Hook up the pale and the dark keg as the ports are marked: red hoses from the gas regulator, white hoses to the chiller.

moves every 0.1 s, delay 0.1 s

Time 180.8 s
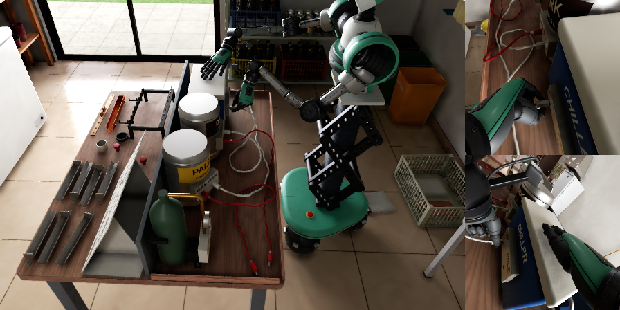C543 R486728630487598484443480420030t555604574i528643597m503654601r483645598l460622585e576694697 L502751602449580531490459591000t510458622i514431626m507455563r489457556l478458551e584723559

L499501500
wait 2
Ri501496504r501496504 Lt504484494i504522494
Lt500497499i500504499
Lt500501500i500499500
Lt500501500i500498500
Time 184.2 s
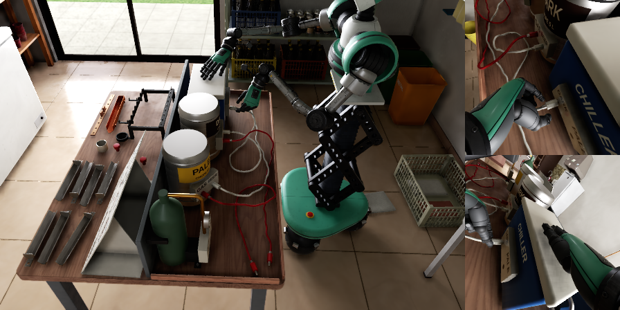C543 R485728630487598483444479420030t555604574i527643597m504654601r482645598l460622585e576694697 L507750600448576539507458591017t515476625i515430625m506457574r490460566l478461559e591728548

L499500499
Lt501498500i500501500
Ri500496505 Lt501495500i500505500
Lt500495500
Lt500495500i500505500
Ri500497504 Lt500495500i500505500
Ri500497503 Lt500496500i500505500
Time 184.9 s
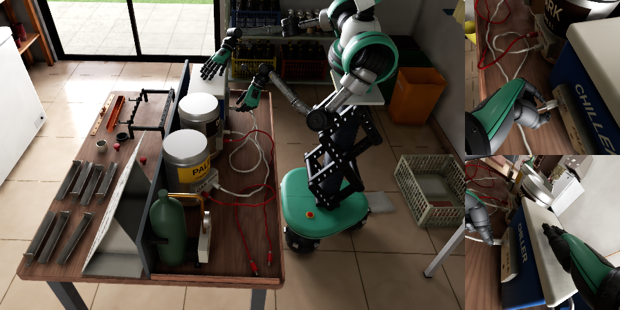C543 R485728630487598483444479420030t555604574i527644597m504654601r482645597l460622585e576694697 L507750600448576539507458591009t515470625i515435625m506457574r490460566l478461559e591728548

Lt500495500i500505500
Ri500496504 Lt500495500i500500499
Ri500497503 Lt500495500i500499500
Lt500495500
Lt500495500i500499500
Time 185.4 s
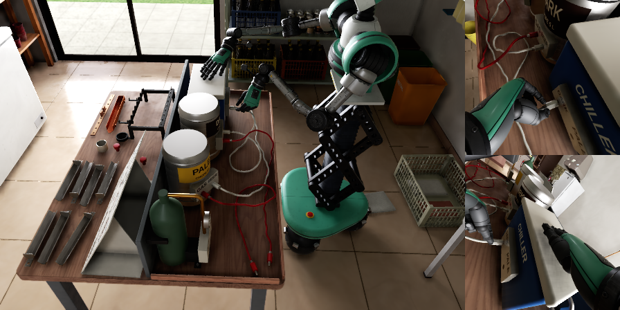C543 R485728630487598483444479420030t555604574i527643598m504654601r482645598l460622585e576694697 L507750600448576539507458591001t515463625i515437625m506457574r490460566l478461559e591728548

Ri500497502 Lt500495500
Ri500497502 Lt500498499i500503499
Ri500497502m513470523 Lt500494497i501509498m500500498r500500499l501500499
Ri500497501 Lm500500497r500500497l501500498
Ri500498501
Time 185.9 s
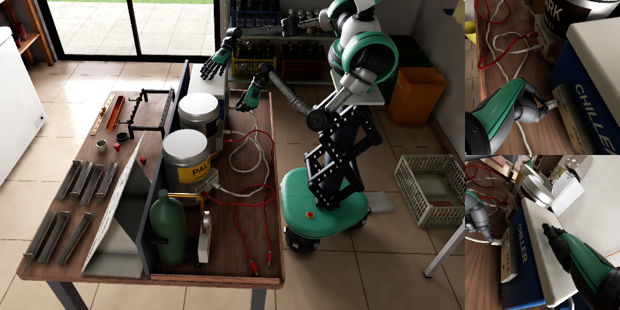C543 R485728630487598483444479420030t555604574i527643598m504654601r482645598l460622585e576694697 L507750600448576539507458591000t515457623i516440625m506457573r490460566l479461559e591728548

Ri500498500 Lt501497499i501506498m500500497r500500497l500500498
Ri500497501m513469523 Lt501496499i501506498m500500497r500500497l500500498
Ri500499500 Lt501495499i501507498m500500497l500500498
Ri500501499 Lt500498500i500504499m500500497r500499498l500499498
Ri501502498
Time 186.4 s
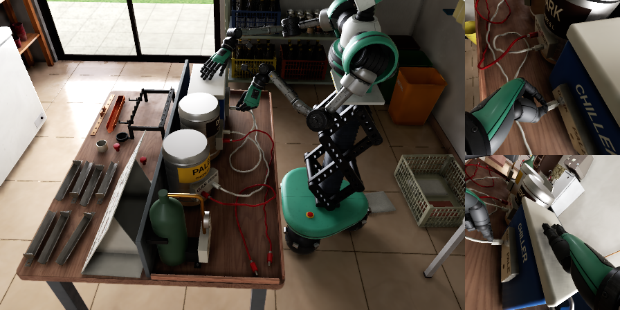C543 R485729630487598484444479420030t555604574i527643595m504655600r482645597l460622585e576694697 L507750600448576539507458591000t515455623i516443624m506456569r490460562l479461556e591728548

Ri500497504 Lm501500500l500499500
Ri500498503 Lt501497499i501505499m500500501
Ri500501500 Lm500500502r500500501
Ri500501500 Ll501500501
Ri500500501r500496505
Ri499498503 L498501500500501500500t501496499i501506498
Ri499497504 L498501499t501495498i501507497
L497502499500502500500t500497499i500505498
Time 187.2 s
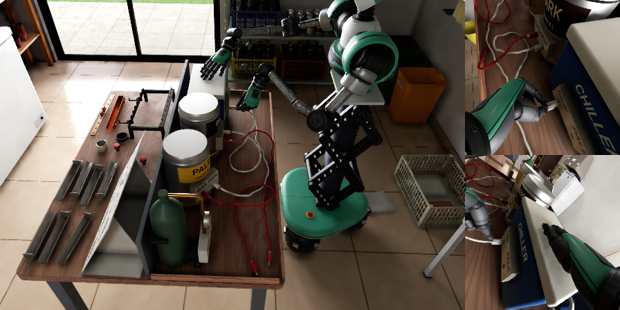C543 R485729630487598484444479420031t555604574i527645595m504655600r482646597l460622585e576694697 L507749600448576539508458591000t515455623i516443625m506456570r490459562l479460556e591728548

Ri500497504 L497502498500503501500
Rr501495505 L497502498i501505499
L497502499500502501500
Ri500498502 L496502499
L494501500500501500500
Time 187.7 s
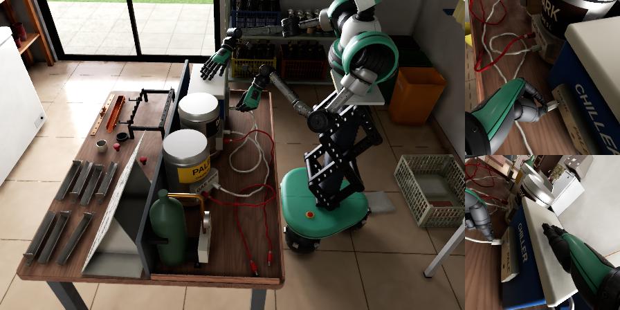C543 R485729630487598484444479420031t555604574i527645596m504655600r482645597l460622585e576694697 L507750599449575541512458590000t515455623i516443625m506456570r490459562l479460556e592728546

L492501501
Ri499496504 L492501502
L493502502
hold
Ri500496505
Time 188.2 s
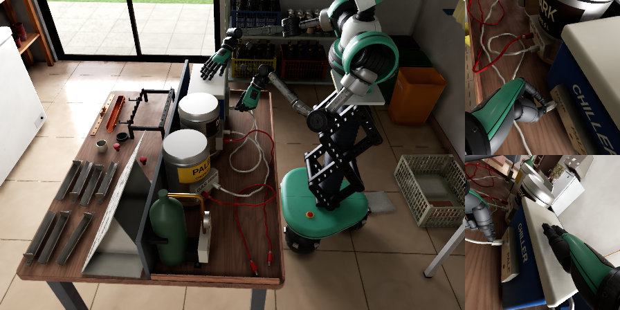C543 R486728630487598484444479420030t555604574i527644596m504655600r482645597l460622585e576694697 L506749599449575542512458590000t511455623i516443625m506456570r490459562l479460556e591727547

Rr501495505
Rm514469523 L495502501
L496502501
Rr501495506 L497502500
L498502499
hold
L497502500
hold
Lr500500501
Ri500495504 Lt504500500i500502499m500500501l500501501
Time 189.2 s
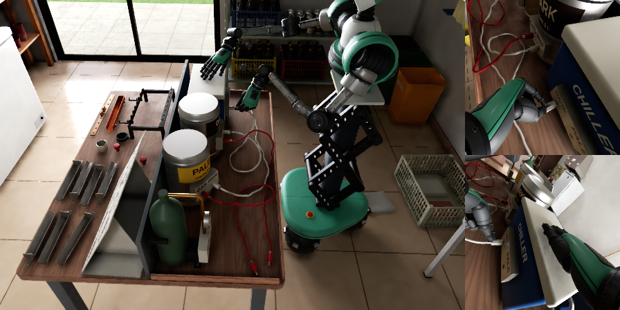C543 R485728630487598484444479420030t555604574i527644596m504655600r482645598l460622585e576694697 L506749599449575542512458590000t512455623i516443625m506456570r490459562l479460556e591728546

Lt503510501i499494500m500500502r500500502l500500502
Ri499495505 Lt504519501i499488500m500501503r500501503l500501503
Ri499495506r500495505 Lt504520502i499487501m500501503r500500502l500500502
Lt502516501m500500502r500500502
Lt500506500m500499502l500500501
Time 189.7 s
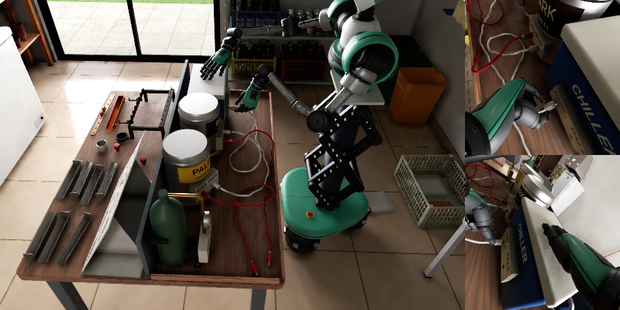C543 R485728630487598484444479420030t555604574i527643597m504654600r483645598l460622585e576694697 L505750600449575542512458590013t515473624i516432625m506457573r490460565l479461559e591728546

Ri499495505
hold
Lt500499500
hold
Ri499495506 L500501500500499499500
L500502501501497498500
L501503501501496498500
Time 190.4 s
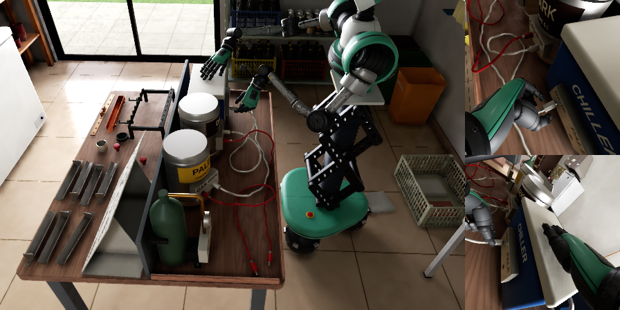C543 R485728630487598484444479420030t555604574i527643597m504654601r482645598l460622585e576694697 L506750600449575541512458590017t515476624i515430626m506456574r490459566l479461560e591728547

Rr500496504 L501503501500495498500
Rm514470523 L501503501500495498500
L501503502500495497500
L501503501500496497500
Rr500496505 L501503501500496498500
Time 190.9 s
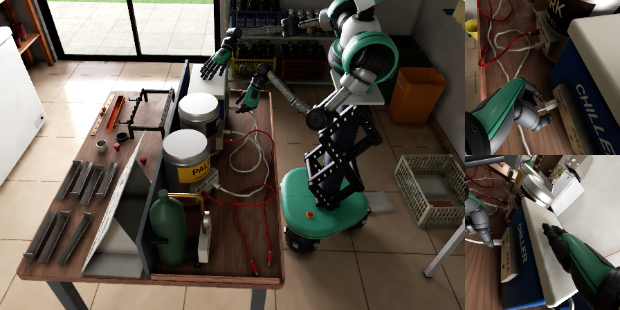C543 R485728630487598484444479420030t555604574i527644597m504655600r482645597l460622585e576694697 L507751600449577538502457590017t515476624i515430626m506456574r490459566l479461560e591728550

hold
hold
hold
Rr500496504 Lt500496500i500505500
Rm513469523
Li500506500
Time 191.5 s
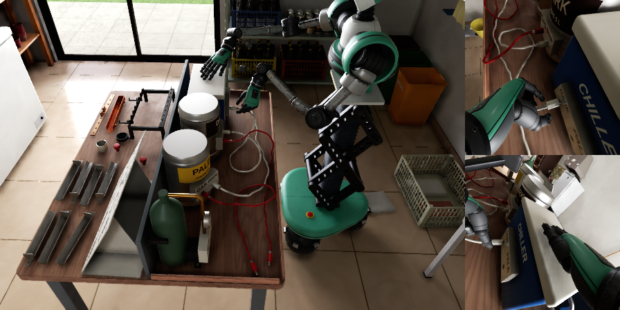C543 R485728630487598483444479420030t555604574i527644597m504655601r482645598l460622585e576694697 L508752601449578536498458591017t515475624i515431626m506456574r490459566l479461560e591728552

Lt500496500i500506500
Li500506500
Lt499497500i500506500
Lt499497500
Lt499496500i500501499
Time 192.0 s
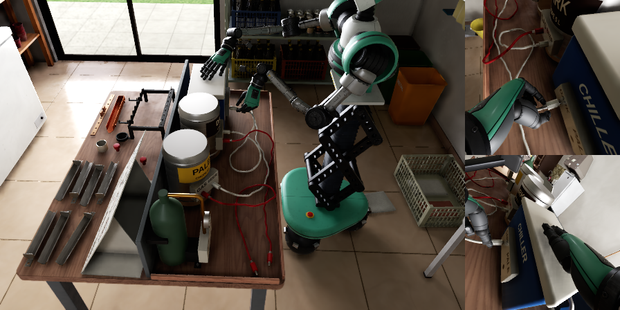C543 R485728630487598483444479420030t555604574i527644597m504654601r482645598l460622585e576694697 L508752601449578536498458591007t515469624i515439626m506456575r490459566l479461560e591728552

Lt500496500
Lt500496500
Lt500496500
Ri499494505 Lt500496500i500500501
Lt500496500i500500501
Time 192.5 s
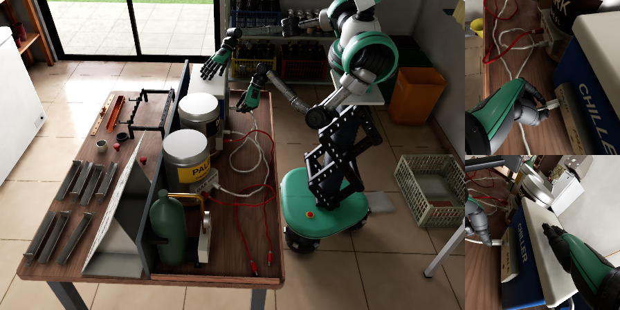C543 R485728630487598483444479420030t555604574i527644597m504654601r482645598l460622585e576694697 L508752601449578536499458591001t515464624i515439625m506456575r490459566l479461560e591728552

Lt501498499i501504499
Ri499493506 Lt501494498i501509497m500500498r500500498l500500499
Ri499494506m514469523 Lt501493498i502511497m500500497r500500497l500500497
Rr500497504 Lt501492498
Ri499495506 Lt501491498m500500497r500500497
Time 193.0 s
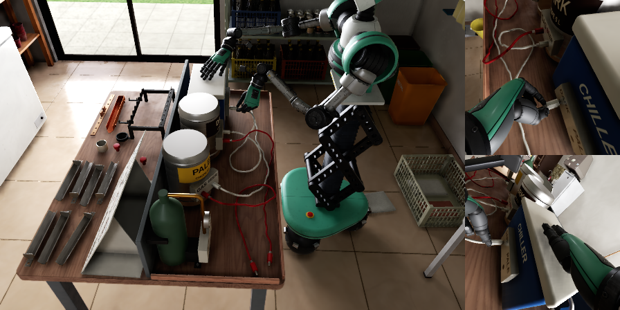C543 R485728630487598483444479420029t555604574i527643597m504654601r482645598l460622585e576694697 L508752601449578536498458591000t515462624i516441626m506456573r490459564l478461558e591728552

Lt501490497i501510497m500500497r500500497l501499498
Rr500498503 Lt501489496i501511496m500500497l501499498
Ri499494507 Lt501488496i502513496m500500497r500499498
Rr500497503 Lt501487495i502514495m500500497r499499498l500499498
Ri499495506 Lt502486495i503515495m500500497r499499498l500500498
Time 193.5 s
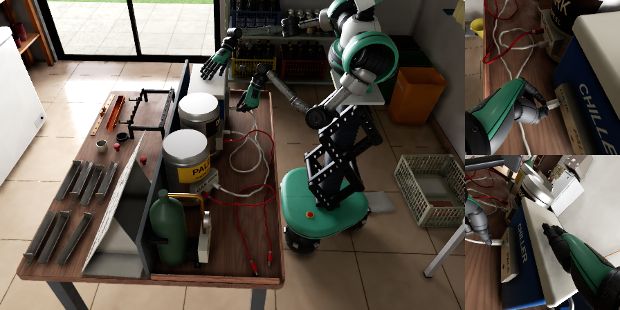C543 R485728630487598484444479420030t555604574i527643597m504654601r482645598l460622585e576694697 L508752601449578536498458591000t515461624i516441626m507456568r490459560l479460555e591728552

Rr500497503 Lm500500497r500499497l500500498
Rr500498502 Lm500500497l500499498
Lt502483494i503518493m500500497r500499498l500499498
Rr500498501 Lt502482493i503519492
Rr500498501 Lt502481492i503520491
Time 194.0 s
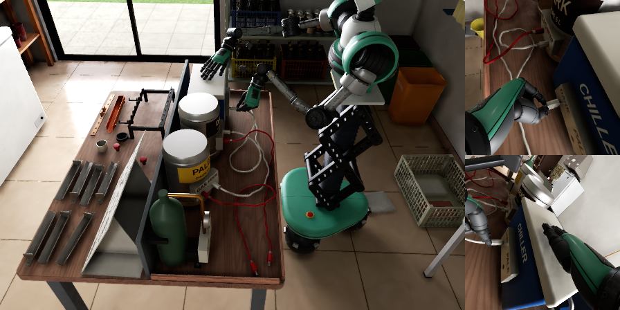C543 R485728630487598484444479420030t555604574i527643597m504654601r482644599l460622585e576694697 L508752601449578536498458591000t515460624i517441626m507456564r490458557l478459552e591728552

Rr500498501 L497500499501501500500t502480492i503521491
Ri499495505r500499500 L497500499501502500500t502479491i502522490m500500501l500500501
Rr500500499 L495500499500503500500t501478491i500523490r500500501
Ri500495505r500500498 L493500501500503500500t499477490i496523490e495497496
Rr500501496 L496502500500503499500t503476490i503525489l501500500
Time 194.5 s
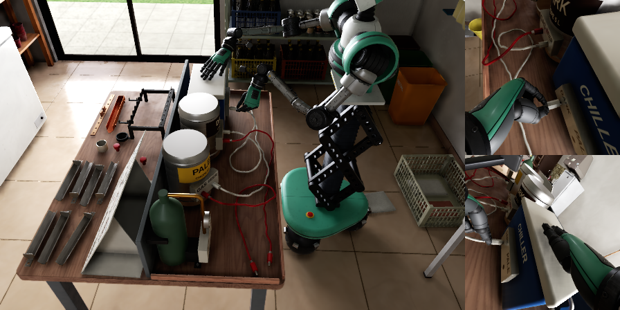C543 R485728630487598484444479420030t555604574i526643597m504654601r482644598l460622585e576694697 L508752600450578537500457590000t514460624i516442625m507456564r490458557l478458552e591728551

Rr500502495 Lt504475488i505526488r500500499
Ri499495505r500502495 L496501500t504474488i505527487
Rr500501498 L494501501t505473487i506528487
Rr500500501 L492501502500501500500i505527487
L491501503
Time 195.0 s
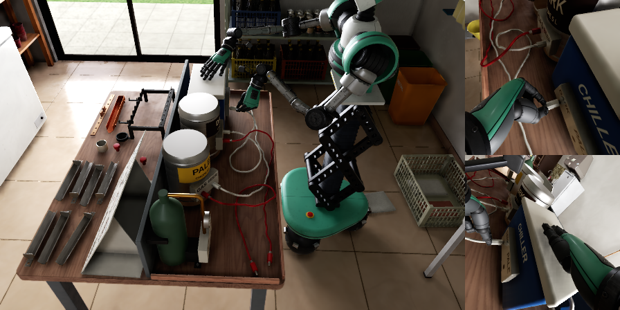C543 R486728630487598484444479420030t555604574i526644596m504655600r482647593l460622585e576694697 L507752600451579538502457590000t513459624i516442625m507456564r490458557l479458552e590727550

Rr500499503 Lt505472487i506529486m500500499l500500499
Ri500495506m514469523r500498503 L491500502t505471486i506530485r500499499
hold
hold
R506522499 L491498502500500497500
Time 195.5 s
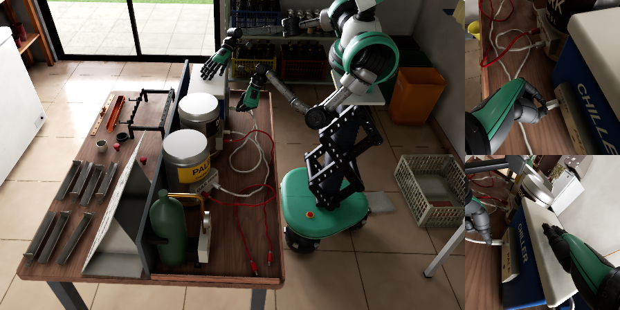C543 R486728630487598484443480420030t555604574i526644597m504655600r482646596l460622585e576694697 L507752600452579538502458591000t513459624i516442625m507456563r490457556l478458551e589727550

R507522499i501495506r500499502 L490496502500500495500
L489497502501501496500t505474488i505528487m500499499
Ri501495505 L488498503501501499500t505479491i505523490m500499500
Ri501493507r500499501 L487498503t504485494i503518493m500500501r500501501l500500501
Rr500498502 L486499503t503490497i502513496m500501503r500501502l500501502
